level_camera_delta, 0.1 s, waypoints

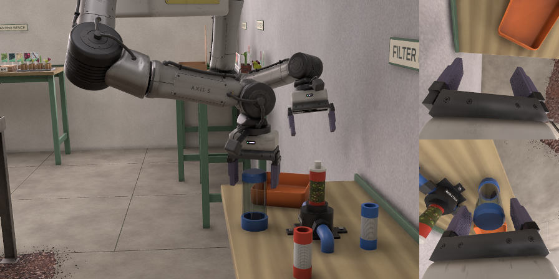R 86 338 1105, 0 100 1, -95 0 30, 76. L 270 302 1441, 6 92 -39, -99 10 7, 94. Camera 445, 0 22 98, 100 2 0

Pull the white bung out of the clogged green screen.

R501465497512504495484 L494493453495510502460
